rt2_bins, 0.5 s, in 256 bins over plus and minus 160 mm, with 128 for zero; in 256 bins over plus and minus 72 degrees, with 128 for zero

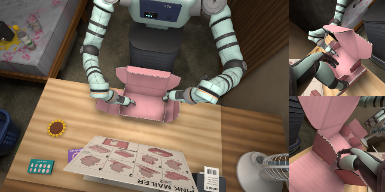R 534 -107 770, 0 -3 -100, 0 100 -3, 0, tips 28 66 79, 24 92 102, 4 34 54. L 523 122 904, -9 9 -99, 2 100 9, 51, tips 13 -5 104, 17 -70 105, 3 -69 105. Base. Camera 820 -4 1600, -39 -1 -92, -14 99 5

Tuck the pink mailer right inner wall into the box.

0 128 129 128 128 128 128 255 128 128 128 128 129 128 128 128 128 127 183 104 90 120 132 100 128 127 128 128 128 128 128 128 128 128 128 128
